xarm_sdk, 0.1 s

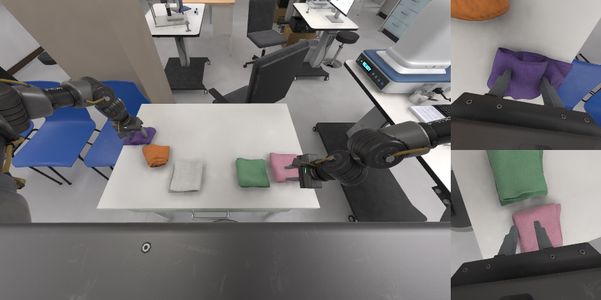R 357 -252 883, 31 31 -90, 94 0 33, 34. L 594 441 823, 11 -1 -99, -4 100 -1, 59. Base. Camera 119 -1 1434, 53 0 -85, 0 -100 0
right.set_servo_cartesian([357.0, -251.7, 882.9, 159.8, -16.8, 96.0])
right.set_gripper_position(261)
left.set_servo_cartesian([593.5, 441.2, 823.1, -179.3, 6.1, -177.7])
left.set_gripper_position(452)
base.move(0.0, 0.0, 0.0)

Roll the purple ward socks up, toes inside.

right.set_servo_cartesian([357.7, -251.4, 883.0, 159.9, -16.8, 96.0])
left.set_servo_cartesian([593.6, 441.2, 821.0, -179.3, 6.1, -177.7])
left.set_gripper_position(429)
